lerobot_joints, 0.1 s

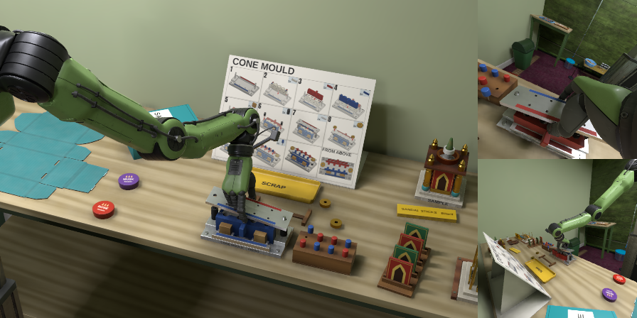R joints 33 25 42 -111 166, 412 -463 71, 0 -22 -98, -100 3 -1, 26, tips 16 19 124, 16 76 125, 7 45 63, -10 43 55. Torso joints 842. Base. Camera -879 -886 1180, 77 27 -57, 33 -94 1
{"j1.pos": 33.2, "j2.pos": 25.0, "j3.pos": 41.8, "j4.pos": -110.6, "j5.pos": 165.7, "grip.pos": 27, "thumb_x.pos": 15.6, "thumb_y.pos": 19.2, "thumb_z.pos": 123.7, "index_x.pos": 16.1, "index_y.pos": 75.9, "index_z.pos": 125.1, "middle_x.pos": 6.7, "middle_y.pos": 45.3, "middle_z.pos": 62.5, "ring_x.pos": -9.9, "ring_y.pos": 43.5, "ring_z.pos": 55.3, "t1.pos": 841.7, "forward.pos": 0.0, "left.pos": 0.0, "turn_left.pos": 0.0}

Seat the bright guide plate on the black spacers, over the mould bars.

{"j1.pos": 33.2, "j2.pos": 24.9, "j3.pos": 41.2, "j4.pos": -110.0, "j5.pos": 165.7, "grip.pos": 11, "thumb_x.pos": 15.6, "thumb_y.pos": 25.7, "thumb_z.pos": 123.2, "index_x.pos": 16.1, "index_y.pos": 70.5, "index_z.pos": 124.5, "middle_x.pos": 6.2, "middle_y.pos": 43.3, "middle_z.pos": 72.5, "ring_x.pos": -9.9, "ring_y.pos": 40.5, "ring_z.pos": 64.2, "t1.pos": 841.5, "forward.pos": 0.0, "left.pos": 0.0, "turn_left.pos": 0.0}
